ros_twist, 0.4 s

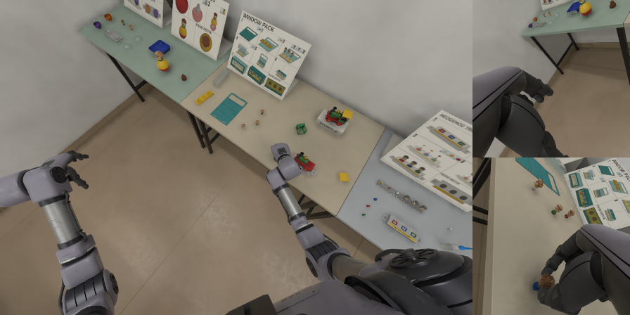R 455 -333 28, 7 -23 -97, 99 -10 10, 5, tips 15 32 124, 22 60 126, 5 44 72, -11 40 64, -27 38 57. L 592 425 250, 0 0 -100, -100 0 0, 96, tips 15 12 123, 26 -105 124, 5 -106 125, -16 -106 122, -40 -102 103. Base. Camera 212 -20 882, 34 -13 -93, -36 -93 0

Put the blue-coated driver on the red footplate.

right_twist: {linear: {x: 0.000, y: 0.000, z: 0.015}, angular: {x: 0.00, y: 0.00, z: 0.00}}
right_gripper: {position: 0.000}
right_thumb: {thumb_x: 0.000, thumb_y: 0.000, thumb_z: 0.000}
right_index: {index_x: 0.000, index_y: 0.000, index_z: 0.000}
right_middle: {middle_x: 0.000, middle_y: 0.000, middle_z: 0.000}
right_ring: {ring_x: 0.000, ring_y: 0.000, ring_z: 0.000}
right_little: {little_x: 0.000, little_y: 0.000, little_z: 0.000}
left_twist: {linear: {x: 0.000, y: 0.000, z: 0.000}, angular: {x: 0.00, y: 0.00, z: 0.00}}
left_gripper: {position: 0.096}
left_thumb: {thumb_x: 0.000, thumb_y: 0.000, thumb_z: 0.000}
left_index: {index_x: 0.000, index_y: 0.000, index_z: 0.000}
left_middle: {middle_x: 0.000, middle_y: 0.000, middle_z: 0.000}
left_ring: {ring_x: 0.000, ring_y: 0.000, ring_z: 0.000}
left_little: {little_x: 0.000, little_y: 0.000, little_z: 0.000}
cmd_vel: {linear: {x: 0.000, y: 0.000}, angular: {z: 0.000}}
